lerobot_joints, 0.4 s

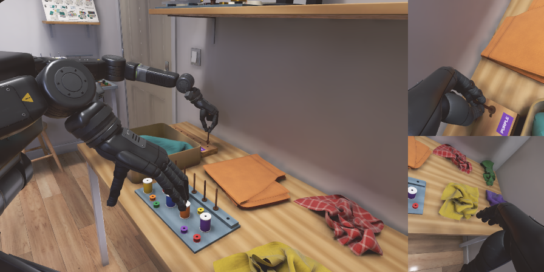R joints 116 81 -97 126 75 -74 48, 421 -326 271, 0 0 -100, 100 0 0, 96, tips 15 -12 123, 21 106 124, 4 106 125, -13 107 122, -28 104 102. L joints 89 51 -96 66 85 -44 10, 644 378 124, 0 0 -100, -99 14 0, 0, tips 15 -39 124, 24 -52 125, 6 -49 125, -10 -40 64, -21 -39 58. Torso joints 269. Base. Camera 456 -741 559, 14 91 -38, 99 -14 3
{"right_j1.pos": 115.6, "right_j2.pos": 80.5, "right_j3.pos": -97.4, "right_j4.pos": 126.1, "right_j5.pos": 74.7, "right_j6.pos": -73.9, "right_j7.pos": 47.9, "right_grip.pos": 100, "right_thumb_x.pos": 14.9, "right_thumb_y.pos": -12.0, "right_thumb_z.pos": 123.1, "right_index_x.pos": 21.1, "right_index_y.pos": 105.6, "right_index_z.pos": 124.2, "right_middle_x.pos": 3.9, "right_middle_y.pos": 106.3, "right_middle_z.pos": 125.3, "right_ring_x.pos": -12.5, "right_ring_y.pos": 106.7, "right_ring_z.pos": 121.6, "right_little_x.pos": -28.2, "right_little_y.pos": 104.4, "right_little_z.pos": 102.2, "left_j1.pos": 89.4, "left_j2.pos": 51.0, "left_j3.pos": -96.1, "left_j4.pos": 65.9, "left_j5.pos": 85.3, "left_j6.pos": -44.0, "left_j7.pos": 10.2, "left_grip.pos": 0, "left_thumb_x.pos": 14.6, "left_thumb_y.pos": -39.2, "left_thumb_z.pos": 124.1, "left_index_x.pos": 24.2, "left_index_y.pos": -51.9, "left_index_z.pos": 125.2, "left_middle_x.pos": 6.4, "left_middle_y.pos": -48.7, "left_middle_z.pos": 125.1, "left_ring_x.pos": -9.9, "left_ring_y.pos": -40.0, "left_ring_z.pos": 64.4, "left_little_x.pos": -21.3, "left_little_y.pos": -39.1, "left_little_z.pos": 58.1, "t1.pos": 268.9, "forward.pos": 0.0, "left.pos": 0.0, "turn_left.pos": 0.0}

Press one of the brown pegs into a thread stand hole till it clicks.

{"right_j1.pos": 115.6, "right_j2.pos": 80.5, "right_j3.pos": -97.4, "right_j4.pos": 126.1, "right_j5.pos": 74.6, "right_j6.pos": -73.9, "right_j7.pos": 47.9, "right_grip.pos": 100, "right_thumb_x.pos": 14.9, "right_thumb_y.pos": -12.0, "right_thumb_z.pos": 123.1, "right_index_x.pos": 21.1, "right_index_y.pos": 105.6, "right_index_z.pos": 124.2, "right_middle_x.pos": 3.9, "right_middle_y.pos": 106.3, "right_middle_z.pos": 125.3, "right_ring_x.pos": -12.6, "right_ring_y.pos": 106.7, "right_ring_z.pos": 121.6, "right_little_x.pos": -28.2, "right_little_y.pos": 104.3, "right_little_z.pos": 102.2, "left_j1.pos": 86.9, "left_j2.pos": 51.1, "left_j3.pos": -94.8, "left_j4.pos": 62.1, "left_j5.pos": 87.7, "left_j6.pos": -42.6, "left_j7.pos": 5.5, "left_grip.pos": 1, "left_thumb_x.pos": 14.7, "left_thumb_y.pos": -40.2, "left_thumb_z.pos": 124.4, "left_index_x.pos": 23.9, "left_index_y.pos": -50.8, "left_index_z.pos": 124.8, "left_middle_x.pos": 6.3, "left_middle_y.pos": -48.3, "left_middle_z.pos": 124.4, "left_ring_x.pos": -9.9, "left_ring_y.pos": -40.2, "left_ring_z.pos": 64.8, "left_little_x.pos": -21.1, "left_little_y.pos": -39.1, "left_little_z.pos": 58.0, "t1.pos": 268.9, "forward.pos": 0.0, "left.pos": 0.0, "turn_left.pos": 0.0}
